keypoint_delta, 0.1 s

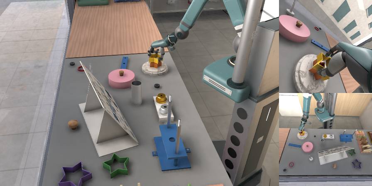R 86 784 1495, -15 98 11, -89 -19 42, 30, tips 14 16 124, 16 78 125, 6 44 66. Base. Camera 873, 0 57 82, 100 1 0

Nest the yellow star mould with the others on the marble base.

R501500502484497503511503492t501506499i500495500m500500500 B500500500
